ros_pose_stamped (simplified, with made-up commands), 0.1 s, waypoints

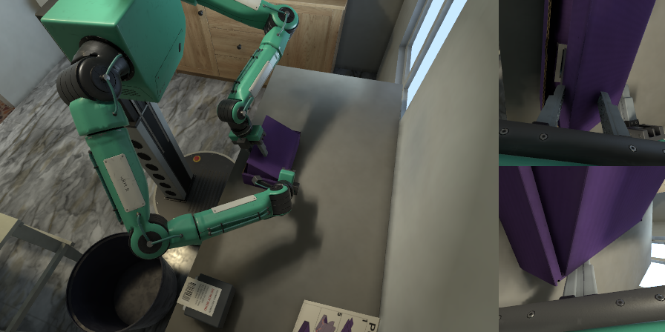R 545 -149 882, 5 77 -64, 7 64 77, 0. L 424 -110 948, 34 -4 -94, 93 -11 34, 45. Base. Camera 595 -663 1812, -19 49 -85, 97 22 -9
right_pose: {position: {x: 0.5453, y: -0.1491, z: 0.8816}, orientation: {x: 0.043, y: 0.904, z: 0.425, w: 0.009}}
right_gripper: {position: 0.0000}
left_pose: {position: {x: 0.4245, y: -0.1099, z: 0.9484}, orientation: {x: 0.735, y: 0.656, z: 0.115, w: 0.131}}
left_gripper: {position: 0.0448}
base: {forward: 0.0000, left: 0.0000, turn_left: 0.000}

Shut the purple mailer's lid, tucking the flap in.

right_pose: {position: {x: 0.5440, y: -0.1488, z: 0.8805}, orientation: {x: 0.045, y: 0.904, z: 0.425, w: 0.008}}
left_pose: {position: {x: 0.4195, y: -0.1092, z: 0.9318}, orientation: {x: 0.728, y: 0.650, z: 0.146, w: 0.162}}
left_gripper: {position: 0.0437}
base: {forward: -0.0003, left: -0.0001, turn_left: 0.000}
